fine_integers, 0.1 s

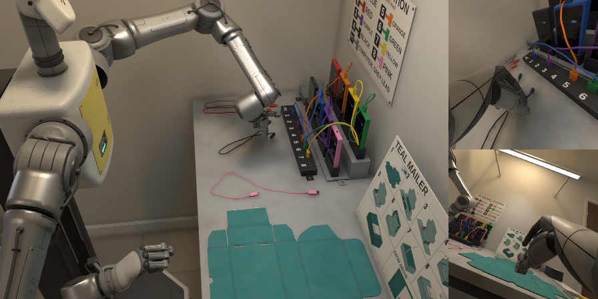R 275 -238 99, 84 31 -44, 47 -2 88, 9, tips 17 33 122, 18 68 124, 7 47 81, -11 44 71. L 603 281 55, 17 -3 -99, -20 -98 0, 0, tips 19 -47 122, 20 -57 123, 7 -49 68, -12 -47 60. Base. Camera 398 -912 1025, 3 76 -65, 100 -8 -4
27541,-23785,9923,14776,17559,12457,893,1674,3259,12199,1803,6840,12378,716,4705,8060,-1067,4382,7149,60307,28113,5456,30983,-3188,2657,0,1903,-4651,12168,1977,-5662,12344,714,-4892,6790,-1150,-4683,6015,0,0,0

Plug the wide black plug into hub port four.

27535,-23770,9930,14777,17563,12451,896,1691,3265,12201,1793,6827,12377,709,4708,8071,-1082,4398,7121,59828,27716,4754,30527,-5342,2624,0,2403,-8151,9872,2765,-2453,9611,713,-4904,6798,-1103,-4621,6027,-3,-3,-3
